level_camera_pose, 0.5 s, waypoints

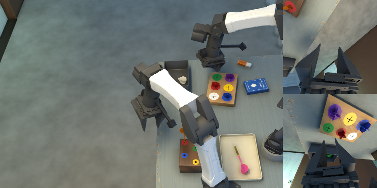R 165 1227 1190, -19 98 -2, 32 5 -95, 30. L -120 1173 860, -27 96 -4, -87 -26 -41, 55. Camera 1323, -10 75 65, 99 13 0
R541807548481598498532505405030 L470793465473596496413474459055

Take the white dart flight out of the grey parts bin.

R521807549481598509500509400033 L479789472455589507411456487045
